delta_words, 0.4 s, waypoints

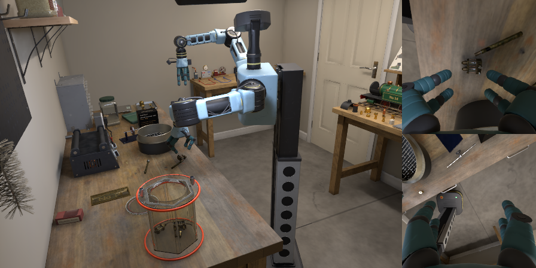R -122 343 1681, 1 100 0, 10 0 100, 112, tips 19 -66 131, 19 66 131, -19 66 131, -19 -66 131. L -136 601 1275, -4 100 6, -86 0 -52, 53, tips 19 35 117, 19 -35 118, -19 -35 118, -19 35 118. Base. Camera 642, -2 38 93, 100 6 0

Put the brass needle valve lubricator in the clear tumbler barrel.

R right 0 tipaway 0t500500500i500500500r500500500 L left 7 down 46 cw 1t500500500i500500500m500500500r500500500 B500500500
